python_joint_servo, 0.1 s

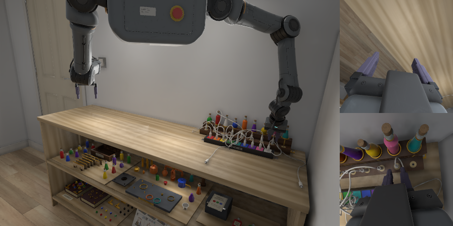R joints 10 83 -120 90 43 -25 125, 50 -634 76, 37 -31 -88, -65 -76 0, 23. L joints 26 10 -7 74 54 -105 -51, 544 347 206, 0 0 -100, 0 -100 0, 94. Torso joints 786. Base. Camera -800 120 479, 94 -22 -28, -21 -98 3
right.servo_j([0.176, 1.448, -2.086, 1.575, 0.748, -0.440, 2.185])
right.gripper.move(0.023)
left.servo_j([0.447, 0.177, -0.124, 1.297, 0.942, -1.835, -0.888])
left.gripper.move(0.094)
torso.move(0.786)
base.move(0.000, 0.000, 0.000)

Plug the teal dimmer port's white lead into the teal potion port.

right.servo_j([0.250, 1.639, -2.026, 1.797, 0.493, -0.342, 2.155])
